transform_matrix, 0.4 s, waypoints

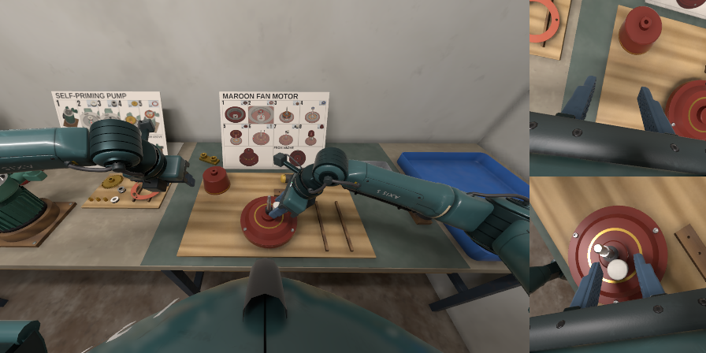R 423 -34 909, 17 45 -87, 93 -36 0, 42. L 446 224 987, 47 -1 -88, -2 -100 0, 56. Base. Head 0 45. Camera 111 0 1337, 71 0 -70, 0 -100 0
right matrix: 0.318 0.932 0.175 0.423 0.814 -0.363 0.454 -0.034 0.487 -0.002 -0.874 0.909; gripper: 0.042
left matrix: 0.883 -0.016 0.469 0.446 -0.014 -1.000 -0.007 0.224 0.469 -0.001 -0.883 0.987; gripper: 0.056
base: 0.000 0.000 0.000
head: 0.001 0.779

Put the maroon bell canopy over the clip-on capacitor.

right matrix: 0.322 0.930 0.177 0.424 0.812 -0.368 0.454 -0.035 0.487 -0.002 -0.873 0.968
left matrix: 0.870 -0.050 0.491 0.510 -0.045 -0.999 -0.023 0.206 0.492 -0.002 -0.871 0.964; gripper: 0.048
